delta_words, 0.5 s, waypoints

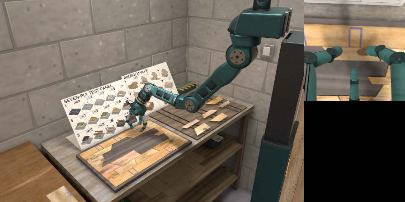R -106 800 1315, -5 100 6, 97 3 26, 53, tips 0 -35 152, 30 17 153, -30 17 152. Base. Camera 867, -1 44 90, 100 3 0

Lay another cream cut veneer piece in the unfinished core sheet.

R up 14 tipaway 0 open 1t500500500i500500500m500500501 B500500499
